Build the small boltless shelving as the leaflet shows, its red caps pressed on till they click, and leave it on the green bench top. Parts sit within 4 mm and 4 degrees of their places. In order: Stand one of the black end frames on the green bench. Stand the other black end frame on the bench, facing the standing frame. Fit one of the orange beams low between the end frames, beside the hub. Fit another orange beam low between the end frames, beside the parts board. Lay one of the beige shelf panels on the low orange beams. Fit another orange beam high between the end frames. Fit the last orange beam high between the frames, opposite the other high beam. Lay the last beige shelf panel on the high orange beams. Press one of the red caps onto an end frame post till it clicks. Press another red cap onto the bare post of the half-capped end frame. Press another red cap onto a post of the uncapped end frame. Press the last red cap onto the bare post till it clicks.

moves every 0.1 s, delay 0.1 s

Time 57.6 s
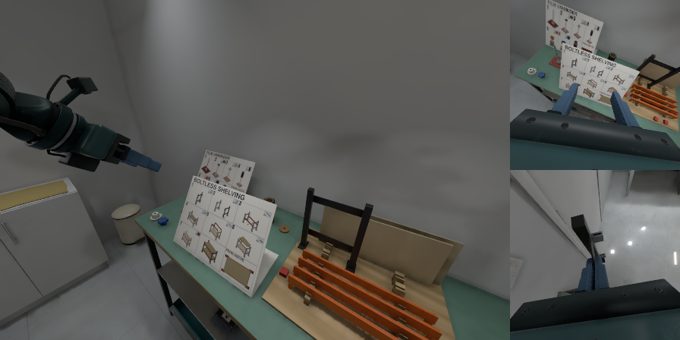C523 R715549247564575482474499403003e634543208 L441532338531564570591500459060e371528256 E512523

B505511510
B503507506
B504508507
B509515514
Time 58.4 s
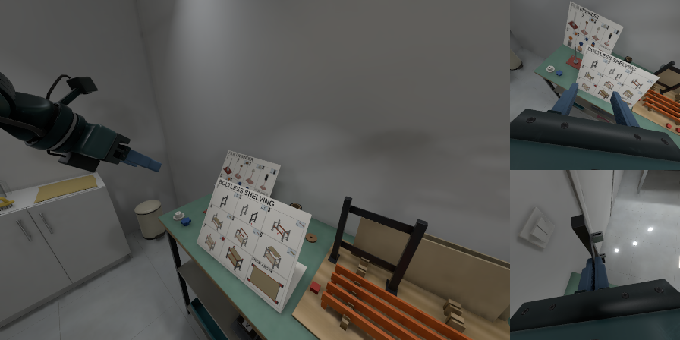C523 R715548247564575482474499403003e636543205 L441532338531564570591500459060e373528255 E512523

B516530527
B513524523
B509517516
B505508508
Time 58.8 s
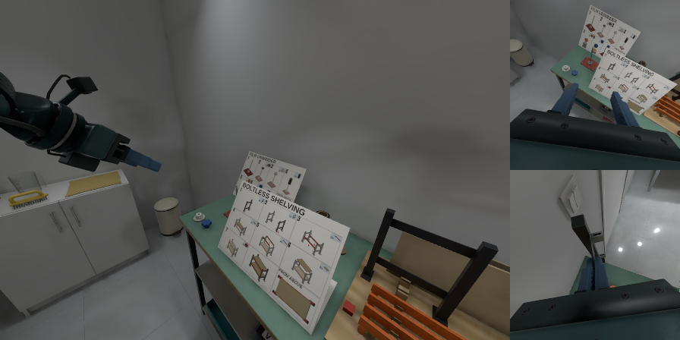C523 R715548247564575482474499403003e636543207 L441533338531564570591500459060e373528255 E512523

hold
hold
hold
hold
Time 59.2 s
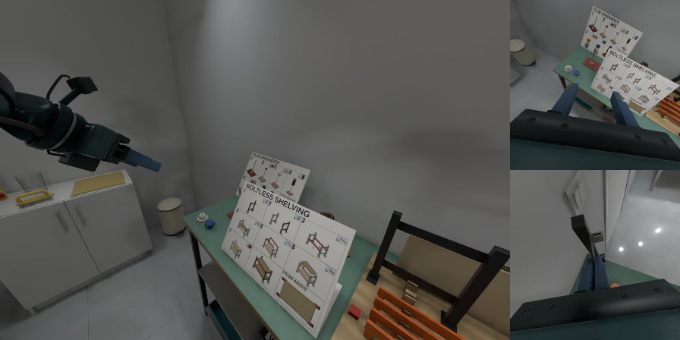C523 R715549247564575482474499403003e634543209 L441532338531564570591500459060e371528255 E512523

hold
hold
hold
R499498500 E497500
E481500
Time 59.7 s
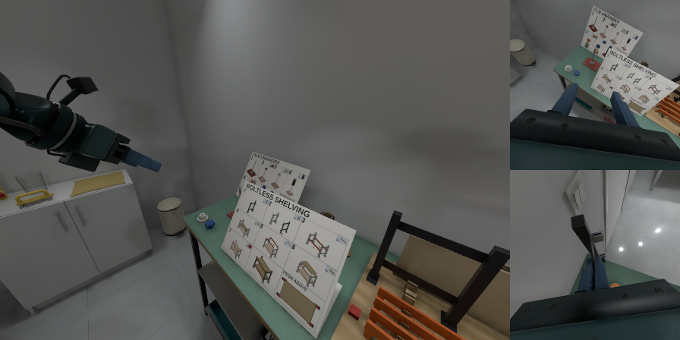C523 R715549247564575482474499403003e634543209 L441532338531564570591500459060e371528255 E512523

E453500
E419500
E388500
E364500
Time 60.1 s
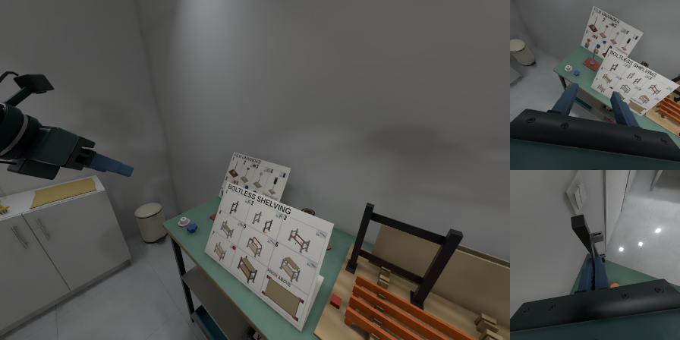C523 R710548279566575492489499401003e636543229 L425532327520564574596500474060e368528235 E503523

E349500
E345500
E353500
E372500
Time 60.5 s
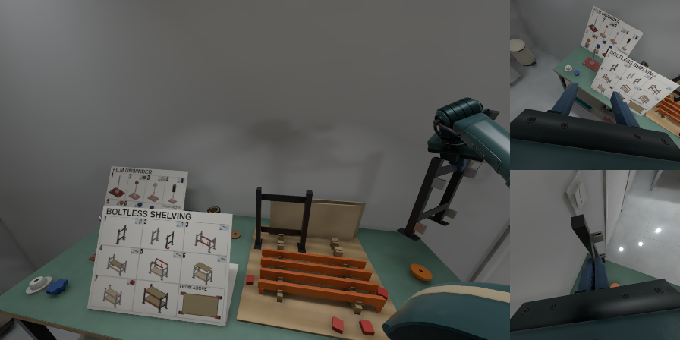C523 R644548388559575531547499412003e611543305 L382532267475564572594500533060e388528159 E469523

E400500
E436500
hold
hold
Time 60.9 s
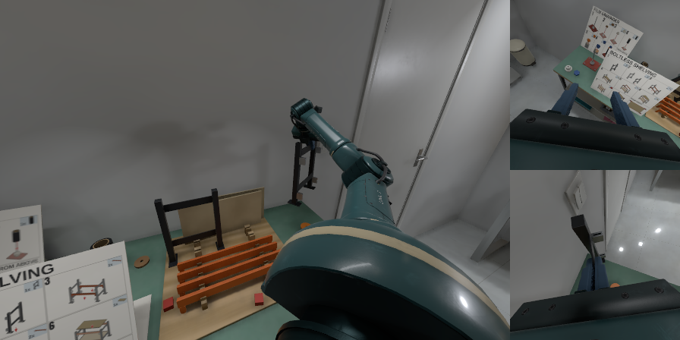C523 R555548436538575554582499443003e564543347 L377532208444564553569500572060e432528114 E442523

hold
hold
hold
hold
R500503492500503500500
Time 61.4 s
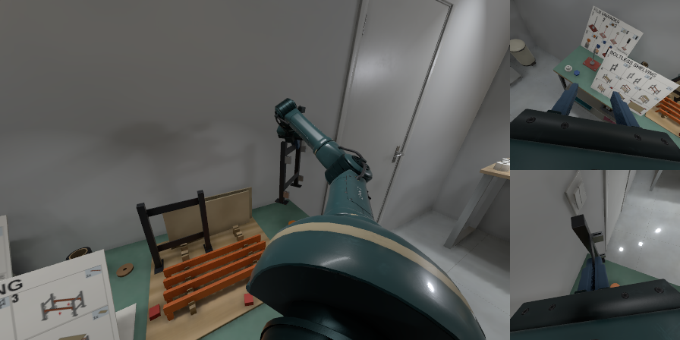C523 R545548438536575556585499447003e558543350 L378532202442564550566500576060e437528111 E439523

R501511484500507500500
R502524479500512500500
R503536477500515501500
R502542479499517501500
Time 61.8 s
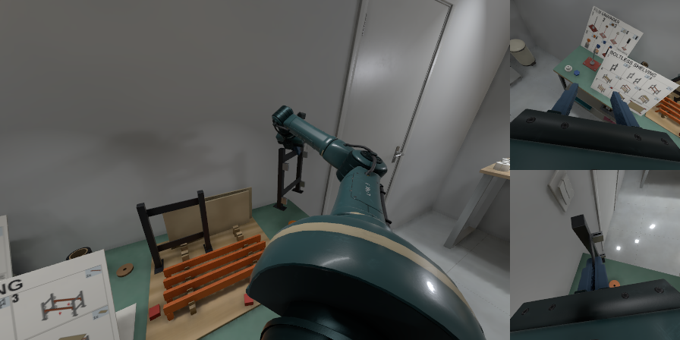C523 R546556432542574552577500437003e563540347 L378532202442564550566500576060e437528112 E439523

R502541484499517501500
R498540494499517501500
R495538505500517501500
R492530520500516501500
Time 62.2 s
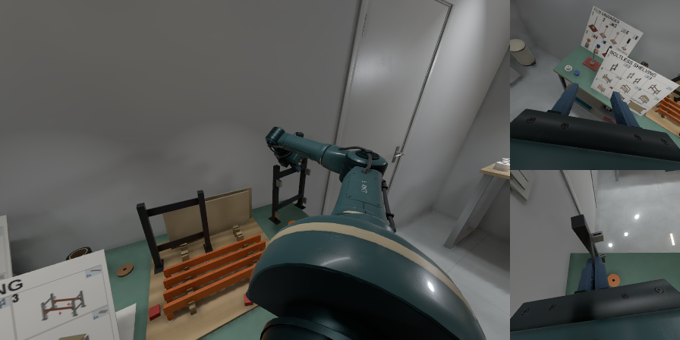C523 R546574428553575539559501419003e564539346 L378532202442564550566500576060e437528112 E439523

R491522529500514501500
R491517523500509501500
R494513513500504500500
R498505505
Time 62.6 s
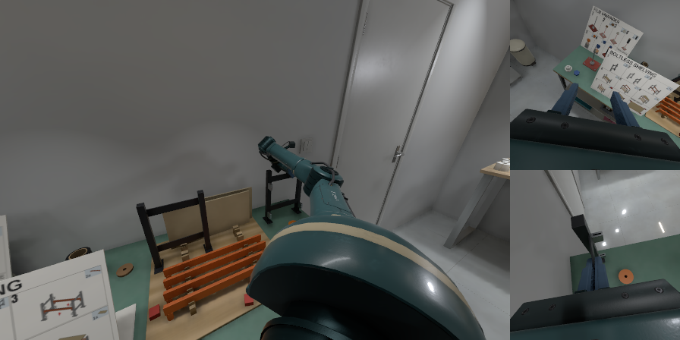C523 R543585437558576529544501410003e546553354 L378532202442564550566500576060e437528111 E439523

hold
hold
hold
R498500500501500501500
R496503500
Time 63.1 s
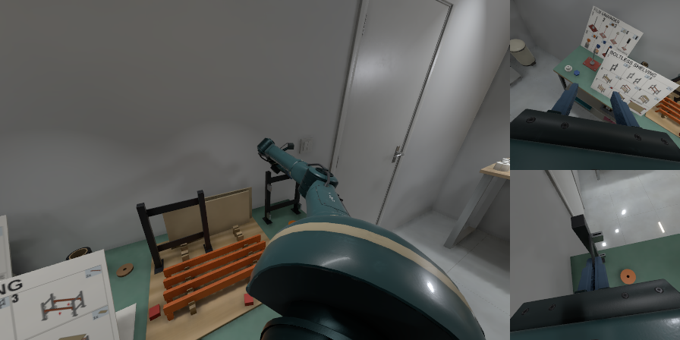C523 R542586439559576529544501410003e543554355 L378532202442564550566500576060e437528111 E439523

R496504500501500501500
R498504500
hold
hold
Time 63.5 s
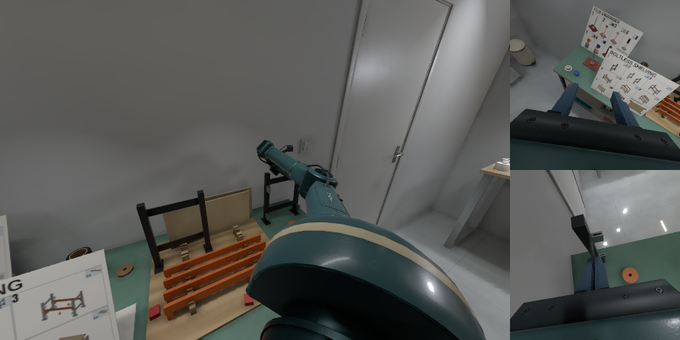C523 R541588439558576530544502410003e543555355 L378532202442564550566500576060e437528111 E439523

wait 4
R500498499
hold
hold
R500499499
hold
R500499500
hold
hold
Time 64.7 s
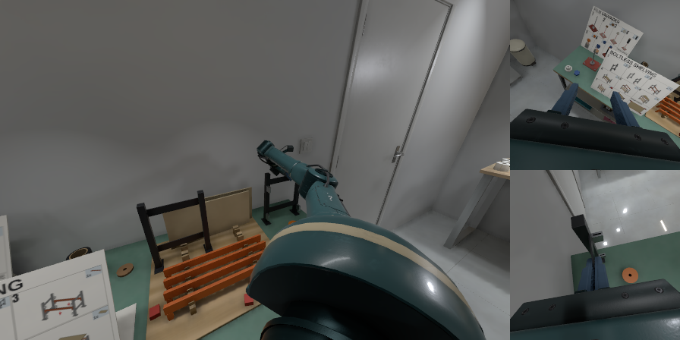C523 R542588439558576530544502410003e543555355 L378532202442564550566500576060e437528112 E439523

hold
R500501500500500500521
hold
hold
R500500500
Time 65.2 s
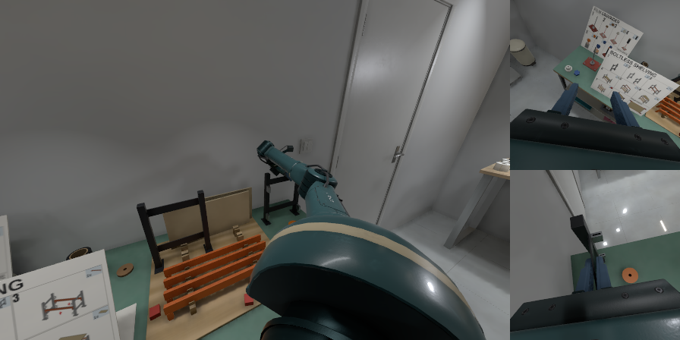C523 R542588439558576530543502410012e542555356 L378532202442564550566500576060e437528112 E439523

hold
hold
R495494498
R487484494
